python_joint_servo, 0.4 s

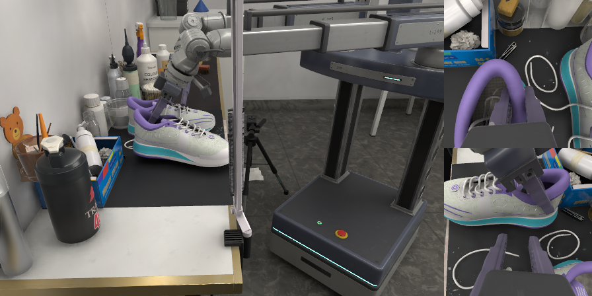R joints 23 78 92 38 -67 -63, 713 -311 127, 58 36 -73, 52 -85 0, 28. L joints -28 175 202 15 -61 -18, 812 -302 99, 33 -42 -85, -70 -71 9, 16. Torso joints 562. Camera 1295 407 479, -64 -60 -48, -68 73 0
right.servo_j([0.407, 0.078, 0.092, 0.657, -1.165, -1.095])
right.gripper.move(0.028)
left.servo_j([-0.496, 0.175, 0.202, 0.253, -1.060, -0.319])
left.gripper.move(0.016)
torso.move(0.562)

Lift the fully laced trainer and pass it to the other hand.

right.servo_j([0.406, 0.078, 0.092, 0.655, -1.164, -1.095])
left.servo_j([-0.499, 0.175, 0.203, 0.240, -1.065, -0.315])
left.gripper.move(0.000)
torso.move(0.610)
